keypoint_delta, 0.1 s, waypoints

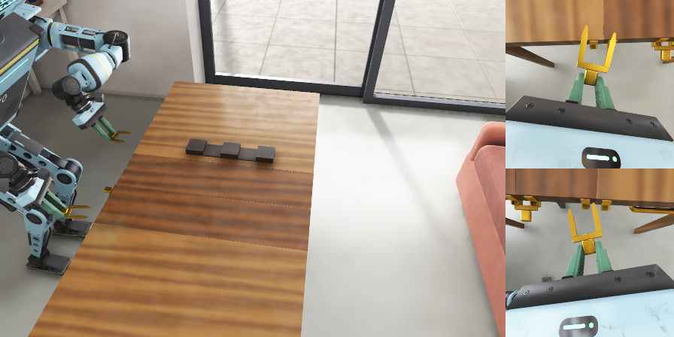R -579 920 800, 48 88 -3, 10 -9 -99, 21. L -514 901 1141, 49 87 -9, -38 12 -92, 21. Base. Camera 1691, 0 68 73, 100 0 0

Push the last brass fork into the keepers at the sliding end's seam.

R486508470524485466511492508 L486525502527486518503496482 B499500500
